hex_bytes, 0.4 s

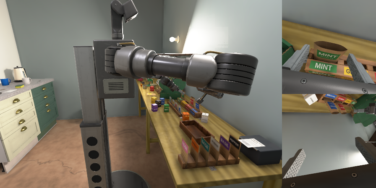R 405 234 825, 37 41 84, -82 -29 50, 110. L 389 369 1331, 81 58 8, 11 0 -99, 83. Base. Camera 483, 0 28 96, 100 1 0

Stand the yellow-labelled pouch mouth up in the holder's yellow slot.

80080080080080080000079360D5077D591F7753FD800800800
